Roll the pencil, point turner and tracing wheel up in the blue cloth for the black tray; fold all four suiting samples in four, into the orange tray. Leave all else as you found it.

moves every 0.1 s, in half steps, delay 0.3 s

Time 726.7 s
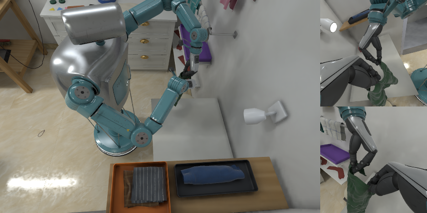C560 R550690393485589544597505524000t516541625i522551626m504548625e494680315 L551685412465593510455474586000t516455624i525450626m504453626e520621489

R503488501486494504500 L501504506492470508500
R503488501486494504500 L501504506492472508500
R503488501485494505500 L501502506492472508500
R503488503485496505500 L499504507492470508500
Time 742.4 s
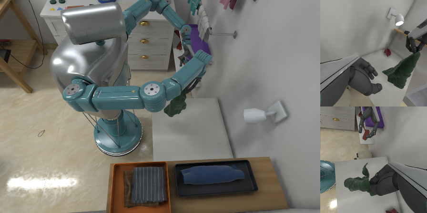C560 R551682380461585465563553557000t515541625i522550626m504549625e505633333 L554698439453556431412474539024t515473624i521434625m504433625e499641519

hold
hold
hold
hold
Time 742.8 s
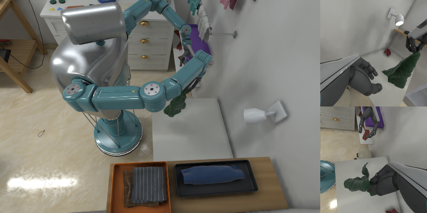C560 R551682380461585465563553557000t515541625i522550626m504549625e505633333 L554698439453556431412474539024t515473624i521434625m504433625e499641519

hold
hold
hold
hold
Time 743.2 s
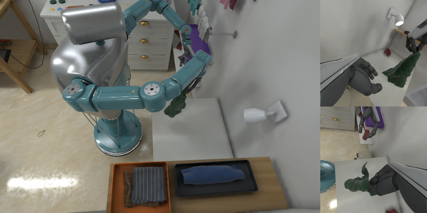C560 R551682380461585465563553557000t515541625i522550626m504549625e505633333 L554698439453556431412474539024t515473624i521434625m504433625e499641519

hold
hold
hold
hold
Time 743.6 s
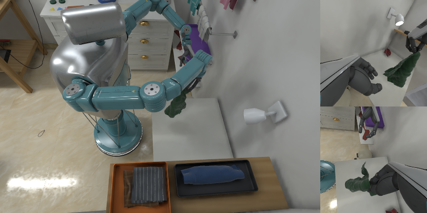C560 R551682380461585465563553557000t515541625i522550626m504549625e505633333 L554698439453556431412474539024t515473624i521434625m504433625e499641519

hold
hold
hold
hold
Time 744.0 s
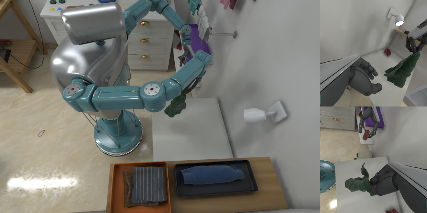C560 R551682380461585465563553557000t515541625i522550626m504549625e505633333 L554698439453556431412474539024t515473624i521434625m504433625e499641519

L501500502
L502498510
L507496525501496497500
L510494542504494494500
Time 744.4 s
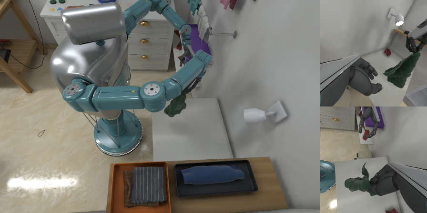C560 R551682380461585465563553557000t515541625i522550626m504549625e505633333 L554698439453556431412474539024t515473624i521434625m504433625e499641519

L510492557505492491500
L509492570505488491500
L505496581505486491500
L503500586504486489500
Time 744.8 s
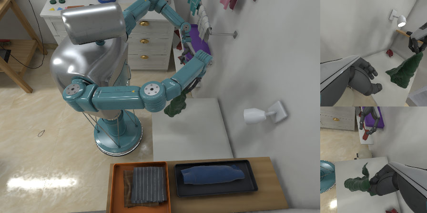C560 R551682380461585465563553557000t515541625i522550626m504549625e505633333 L556697448458559431409477535024t515473624i521434625m504433625e494642522

L497506589502486490500
Re498500501 L493516584501484493500e438550518
L488526573498484495500e441568511
L487536554494488496500e446584502
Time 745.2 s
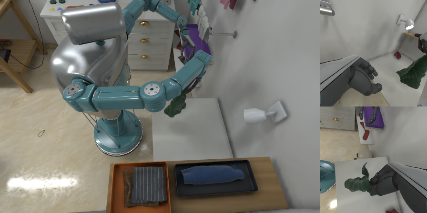C560 R551682380461585465563553557000t515541625i522550626m504549625e505633333 L557697465470563429405483525024t515473624i521434625m504433625e482648527

L486546532492492497500e463592490
L488558507490494498500e473600479
L496560480488498499500e487606466
L503558453487504501500e503606453
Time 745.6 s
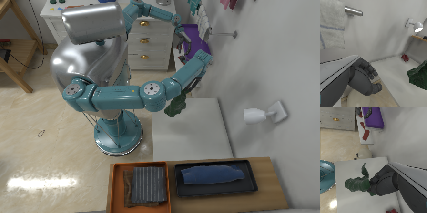C560 R551682381461585465563553557000t515541625i522550626m504549625e505632333 L555705477479561424402487516024t515473624i521434625m504433625e471665528

L509554426487508499500e520602441
L515544406487512499500e531592432
R500500500 L519530389488516499500e541580425
L521516379489520496500e550568421
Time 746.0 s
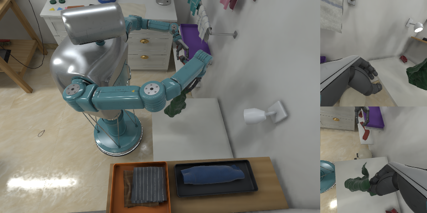C560 R551682380461585465563553557000t515541625i522550626m504549625e505632333 L555717468477554419403488519024t515473624i521434625m504433625e471687518

L519504376491522495500e552554420
L517494379493522494500e554540424
L514486387495520493500e549528428
L510482399497518493500e544520437
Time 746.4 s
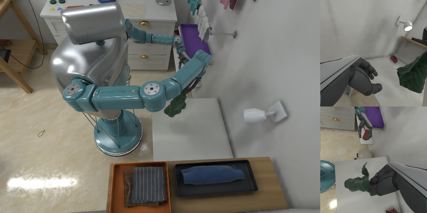C560 R551682380461585465563553557000t515541625i522550626m504549625e505632333 L559721443467548419406492534024t515473624i521434625m504433625e481702502

L509480415499514492500e538512446
L504482435499512494500e530506458
L502486455498508496500e520502471
L500492476499504498500e512502484
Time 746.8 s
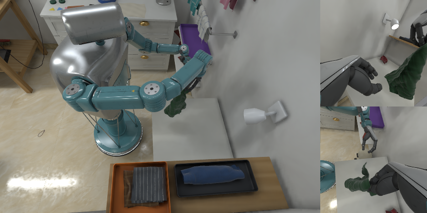C560 R551682380461585465563553557000t515541625i522550626m504549625e505632333 L561717420458548423412499548024t515473624i521434625m504433625e491706488

hold
hold
L500502500t500501500i500499500
L499504494t500503500i500497500m500497500
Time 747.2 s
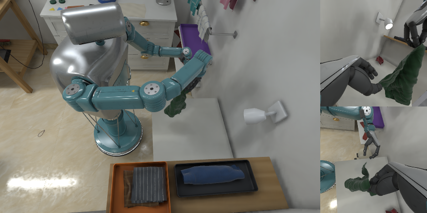C560 R551682380461585465563553557000t515541625i522550626m504549625e505632333 L561715415456548424414500550024t515473624i521434625m504433625e494707484

L499508487
L498508486
L498508486
L497508484
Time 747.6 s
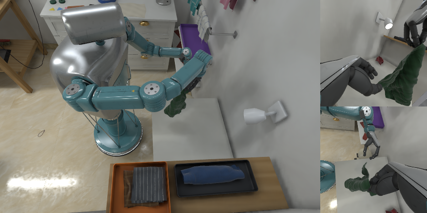C560 R551682380461585465563553557000t515541625i522550626m504549625e505632333 L561716414456548424413500550028t515475624i521432625m504431625e494707483

L495510485499502498500
L493512484
L490512483500500500500
L487512480
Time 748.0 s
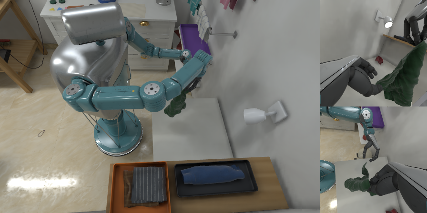C560 R551682380461585465563553557000t515541625i522550626m504549625e505632333 L560718410456548424414501551030t515476624i521431625m504431625e494708482

L487512480
L487512481
L487514481
L487514480
